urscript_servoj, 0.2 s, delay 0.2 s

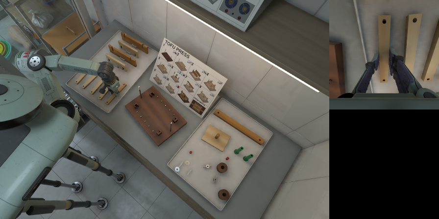R joints -67 95 80 140 79 93 114, 530 -19 26, 0 0 -100, 13 99 0, 24. Torso joints 614. Base. Camera 138 -581 1212, 34 19 -92, 49 -87 1
servoj([-1.1740, 1.6497, 1.3934, 2.4506, 1.3833, 1.6194, 1.9818])
rq_move(205)
set_torso([0.614])
set_base([0.000, 0.000, 0.0000])

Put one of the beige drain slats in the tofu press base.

servoj([-1.1739, 1.6553, 1.3792, 2.4480, 1.3690, 1.6243, 1.9826])
rq_move(222)
